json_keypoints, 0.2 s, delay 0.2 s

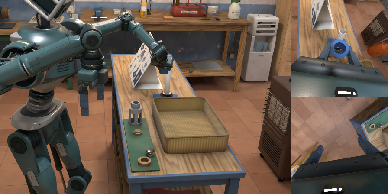R 411 -405 417, 0 0 -100, 0 100 0, 110. L 447 477 245, -3 77 -63, 100 4 0, 48. Base. Camera 814 -1334 899, -23 88 -41, 96 26 4
{"right": {"points": [411.0, -405.3, 536.8, 411.0, -470.2, 416.8, 411.0, -340.2, 416.8]}, "left": {"points": [450.6, 384.5, 320.3, 481.3, 478.7, 244.5, 413.0, 476.2, 244.6]}, "base": [0.0, 0.0, 0.000]}

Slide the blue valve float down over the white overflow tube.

{"right": {"points": [411.0, -405.2, 537.4, 411.0, -470.2, 417.4, 411.0, -340.2, 417.4]}, "left": {"points": [467.0, 466.9, 333.4, 477.4, 564.5, 258.0, 418.1, 552.1, 258.2]}, "base": [-0.2, 0.1, 0.000]}
